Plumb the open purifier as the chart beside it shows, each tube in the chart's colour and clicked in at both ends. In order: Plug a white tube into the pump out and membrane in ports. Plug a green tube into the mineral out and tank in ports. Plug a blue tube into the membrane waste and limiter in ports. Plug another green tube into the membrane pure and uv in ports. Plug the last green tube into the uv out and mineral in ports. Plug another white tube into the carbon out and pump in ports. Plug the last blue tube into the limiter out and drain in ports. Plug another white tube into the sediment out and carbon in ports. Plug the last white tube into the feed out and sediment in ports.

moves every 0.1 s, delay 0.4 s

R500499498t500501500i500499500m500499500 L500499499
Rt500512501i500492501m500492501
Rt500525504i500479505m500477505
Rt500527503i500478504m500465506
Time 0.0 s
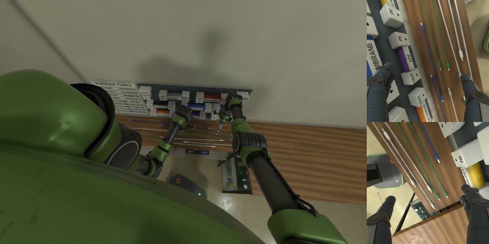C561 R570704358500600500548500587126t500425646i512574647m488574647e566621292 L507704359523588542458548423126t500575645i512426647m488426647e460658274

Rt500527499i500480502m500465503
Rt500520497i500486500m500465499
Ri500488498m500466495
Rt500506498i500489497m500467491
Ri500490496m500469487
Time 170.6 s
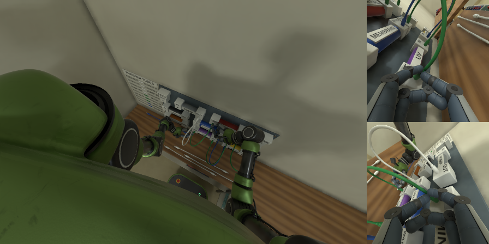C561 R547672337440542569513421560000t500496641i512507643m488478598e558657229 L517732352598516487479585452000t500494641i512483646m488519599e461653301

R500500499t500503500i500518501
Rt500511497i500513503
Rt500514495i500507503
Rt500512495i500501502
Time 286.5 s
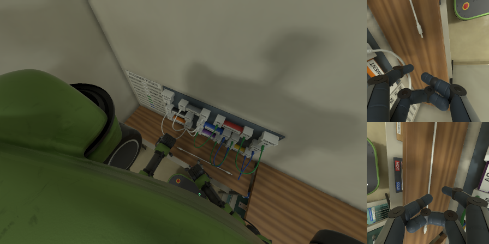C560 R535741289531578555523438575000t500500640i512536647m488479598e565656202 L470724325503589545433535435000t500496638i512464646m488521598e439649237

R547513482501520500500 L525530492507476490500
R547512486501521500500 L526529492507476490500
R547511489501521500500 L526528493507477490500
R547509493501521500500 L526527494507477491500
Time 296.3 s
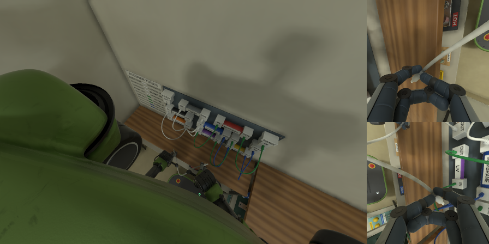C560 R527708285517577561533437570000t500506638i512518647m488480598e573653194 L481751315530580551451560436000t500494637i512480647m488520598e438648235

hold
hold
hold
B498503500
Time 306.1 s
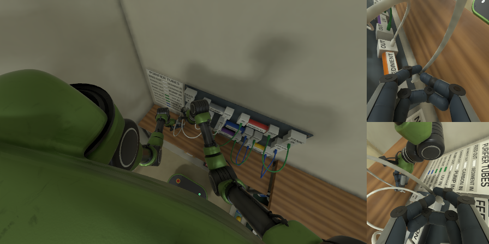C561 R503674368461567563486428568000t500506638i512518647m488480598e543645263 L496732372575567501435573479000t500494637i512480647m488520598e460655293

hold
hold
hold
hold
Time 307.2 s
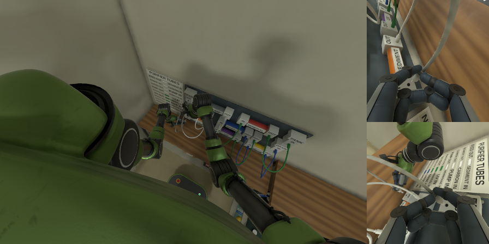C561 R505673373460567563484427567000t500506638i512518647m488480598e544643267 L498731377575566500436574480000t500494637i512480647m488520598e461654298

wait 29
R500499499 L501499499
R501499503498499501500 L503500503502501499500
R502499507498498502500 L506500507503502499500
R504499510498498502500 L508501511
R505500511 L508500512502501499500
R506500510499499500500 L508500511
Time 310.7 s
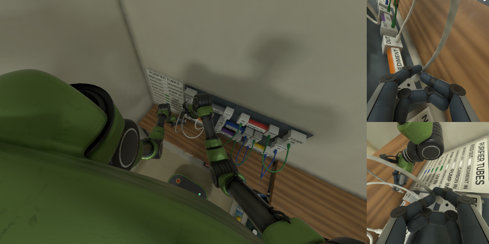C561 R505673373460567563484427567000t500506638i512518647m488480598e544643268 L498731377575566500436574480000t500494637i512480647m488520598e461654298

R505499509 L507499509
R504498506 L505498506
hold
hold
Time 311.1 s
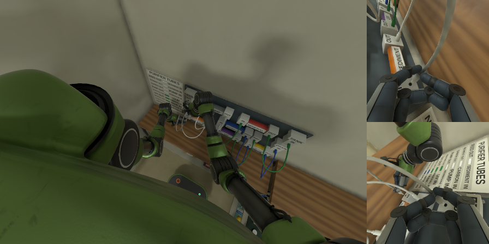C561 R506673377458567561484429568000t500506638i512518647m488480598e544640271 L500731380576565500436575483000t500494637i512480647m488520598e462653302

R501499499
hold
hold
hold
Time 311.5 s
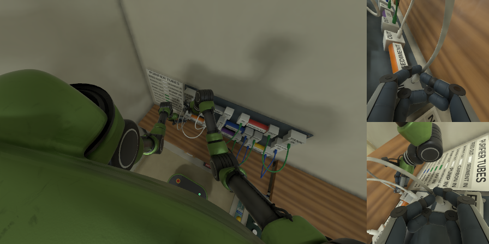C561 R507673378458568560484429568000t500506638i512518647m488480598e544639273 L501731382576565500436575483000t500494637i512480647m488520598e462652304

R502498501 L502499502
R504498504 L503498505
R506498507 L505498508
R507498510 L507498512
R509499512t500504496 L508498514
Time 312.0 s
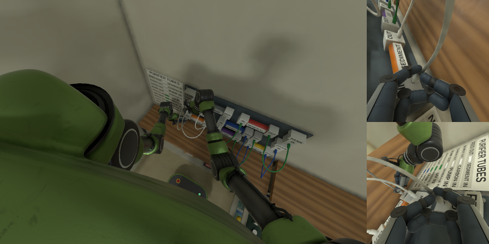C561 R507673379458568560484429568000t500506638i512518647m488480598e544639274 L502731382576565500437575483000t500494637i512480647m488520598e462652304

R510499515t500506494 L510498517
R511500517t500509491 L510499517
R511500516t500515488 L510498519
R511500514t500521485 L510498518t500495497
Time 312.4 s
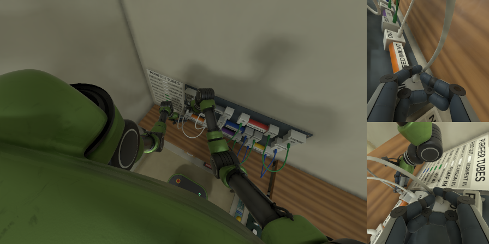C560 R509672382457568560483429568000t500504639i512517647m488480598e546637277 L503731386576564500436575483000t500494637i512481647m488520598e464651309

Rt500526482 Lt500492495
Lt500488493
Lt500483490
Lt500478486
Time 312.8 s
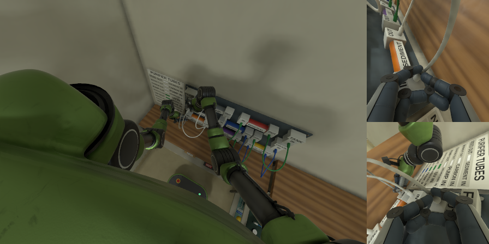C560 R511673385457568559483429568000t500501638i512514646m488478598e547635281 L505731388577564499436575483000t500496638i512483646m488521598e465649314

Lt500474483
R510500513 L508500514
R506500507 L505498507
R503499501 L501497500
R502499499 L501497499
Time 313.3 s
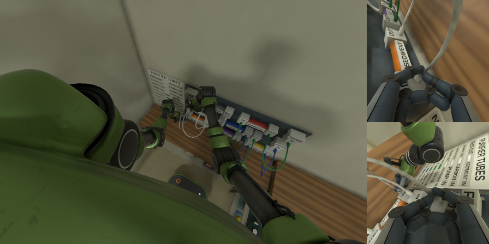C560 R511673385457568559482429568000t500503638i512515646m488479598e547635282 L505731389576564499436575483000t500497638i512484646m488521598e466649316

R502499499 L503497501
L506496505
R503498500 L508496510
L509496513
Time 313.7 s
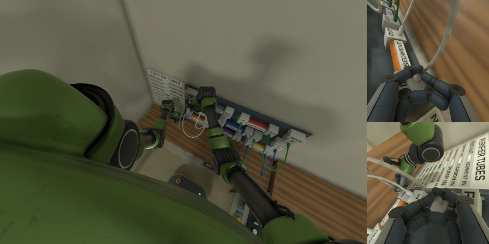C560 R510673383457568559483429568000t500504638i512516646m488479598e547636279 L504731387576565500436575483000t500495639i512482647m488520598e465650310

L509496515
L510497517
L511497517
L511497516
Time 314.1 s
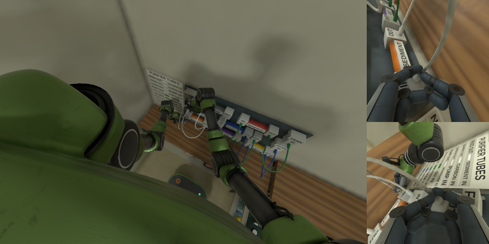C560 R509673382458568560483429568000t500505638i512518646m488480598e546637277 L504731386576565499436575482000t500495639i512482647m488520598e464650309

L511497517
hold
hold
hold
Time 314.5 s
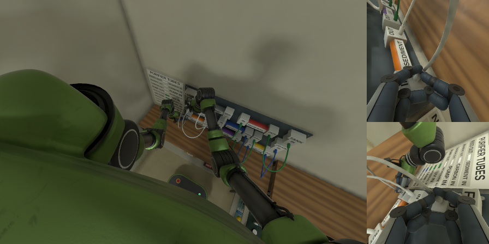C560 R510673382458568560483429568000t500505638i512518646m488480598e546637277 L504731387576565498436575482000t500494639i512482647m488520598e465649312

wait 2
R500500497 L504497504
R498500493 L498497493
R498500492 L497497491
R499499493
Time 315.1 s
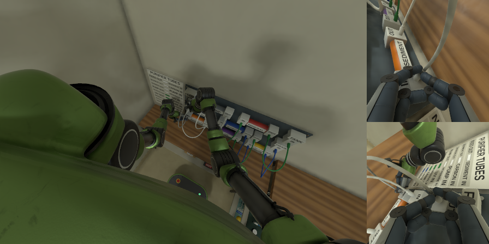C560 R510673383458568560483429568000t500505638i512518646m488480598e546637278 L505731388576565498436575483000t500495639i512482647m488520598e465649313

R501498497 L500497495
R503498500 L502497499
hold
R503498501 Lt500480484
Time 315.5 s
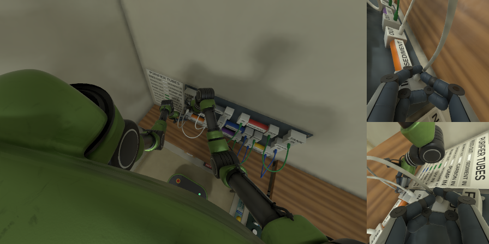C561 R508673380458568560484429569000t500506637i512519646m488480598e545638274 L503731385576565500436575483000t500494639i512481647m488520599e463651306

Lt500483487
Lt500486490
L501498499t500489492
Lt500490493
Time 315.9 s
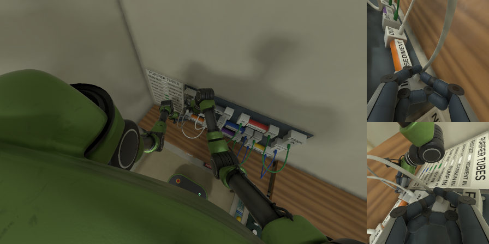C561 R508673380458568560483429568000t500506637i512519646m488480598e545638274 L503731385576565501436575482000t500494639i512481647m488519599e463651306

Rt500492505i500495498
Rt500471508i500521500
Rt500467508i500521499
Rt500468505i500522499
Rt500484501i500511499
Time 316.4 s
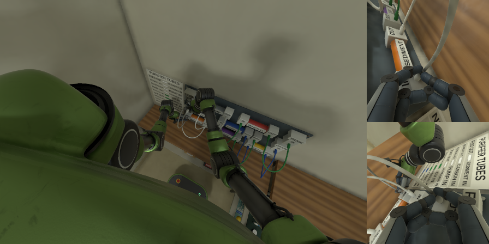C561 R508673381458568560483429568000t500505638i512519647m488480598e545638275 L503730385576565501437575483000t500495639i512482647m488520599e463651307

Rt500498500i500501501
Rt500505500i500497501
Rt500506500i500496501
hold
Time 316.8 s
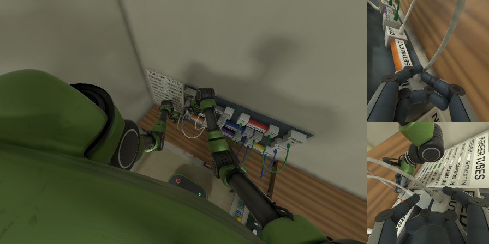C561 R509673381458568560484429568022t500470646i512540646m488478598e545637275 L503730385576565501436575483000t500495639i512482647m488520598e463651307

hold
hold
Lt500509505i500501498
Lt500530507i500479500
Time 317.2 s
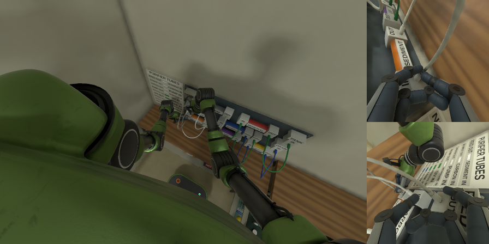C561 R508673381458568560484429568015t500476646i512537647m488478598e545638275 L503730385576565501437575483000t500495639i512482647m488520598e463651307

Li500480499
Lt500528503i500478500
Lt500513500
Lt500502500i500498500
Lt500496500i500502501
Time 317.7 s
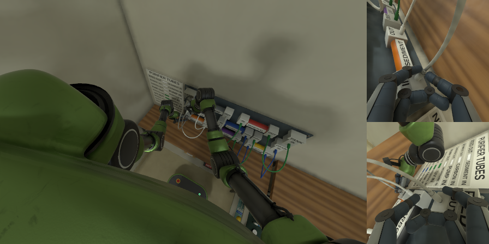C561 R508673381458568560484429568015t500476646i512536647m488478598e545638275 L503730385576565501437575483004t500517646i512470647m488521598e463651307

Li500504501
Li500503500
hold
hold
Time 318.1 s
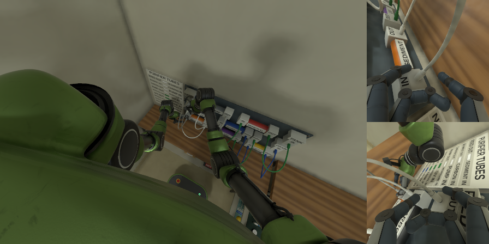C561 R508673381458568560484429568015t500476646i512536647m488478598e545638275 L503730385576565500437575483018t500527646i512461647m488522598e463651307

R499499499504505502500
R498498500507510503500
R497498500510515504500
R496497501511516503500
R498497500508512503500
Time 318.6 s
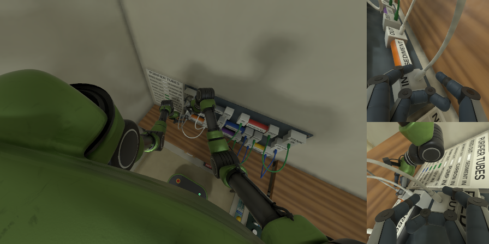C561 R508673381458567561485428568015t500476646i512536647m488478598e545638275 L503730385576565500437575483014t500524646i512464647m488522598e463651307

hold
hold
hold
R500500499
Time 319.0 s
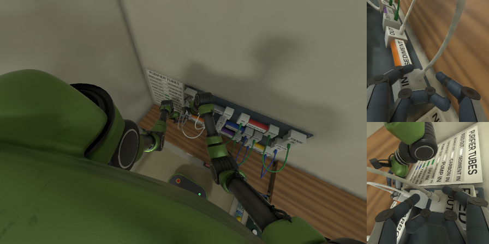C561 R507672382466559573497422562015t500476646i512536647m488478598e544642269 L503730385576565501437575483014t500524646i512464647m488522598e463651307

hold
Rt500509500i500491500
Rt500528493i500483502
Ri500473494
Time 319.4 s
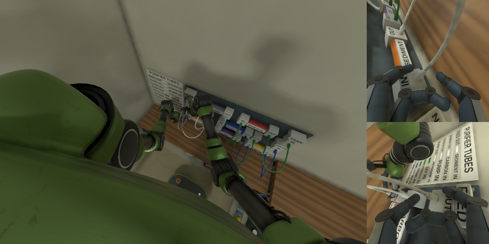C561 R507672382467558575499421561015t500476646i512536647m488478598e544643268 L503730385576565500437575483014t500524646i512464647m488522598e463651307

Ri500473492
Rt500519490i500473489
Rt500524486i500475487
R501498500t500529481i500475486
